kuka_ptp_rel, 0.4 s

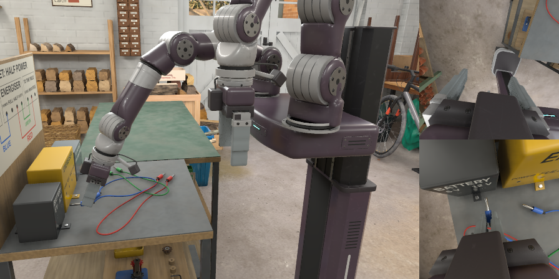R joints -23 70 11 63 -28 17 46, 604 14 61, 38 1 -93, 5 -100 1, 13. L joints 29 -2 13 133 0 36 -29, 277 309 303, 0 0 -100, 0 -100 0, 94. Torso joints 796. Base. Camera 427 898 517, -17 -94 -31, -98 17 2

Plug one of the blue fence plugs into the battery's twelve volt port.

R: PTP_REL {A1 0.34, A2 1.89, A3 -1.39, A4 -1.79, A5 2.16, A6 0.79, A7 -2.46}
R: GRIP(0.1)
